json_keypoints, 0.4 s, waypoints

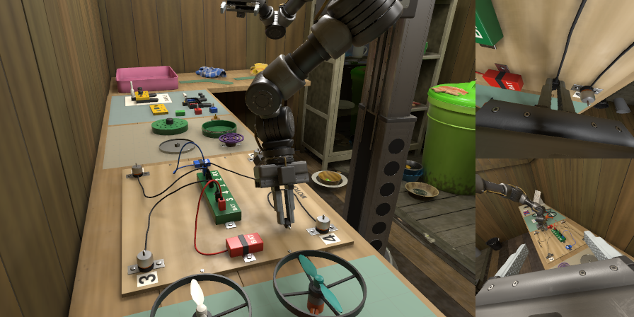R 424 -164 441, 25 94 -25, 97 -24 7, 110. L 423 544 28, -4 45 -89, -99 -11 -1, 12. Base. Camera 611 1132 449, -13 -90 -41, -99 14 0
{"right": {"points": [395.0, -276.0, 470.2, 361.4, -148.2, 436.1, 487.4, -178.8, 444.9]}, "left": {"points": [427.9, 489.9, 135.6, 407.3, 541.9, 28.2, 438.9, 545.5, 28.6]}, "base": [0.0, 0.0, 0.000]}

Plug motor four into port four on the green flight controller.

{"right": {"points": [394.6, -276.3, 470.2, 361.0, -148.5, 436.2, 487.1, -179.1, 445.0]}, "left": {"points": [420.6, 487.5, 201.1, 427.8, 513.9, 83.9, 445.6, 521.8, 88.4]}, "base": [0.1, 0.0, 0.000]}
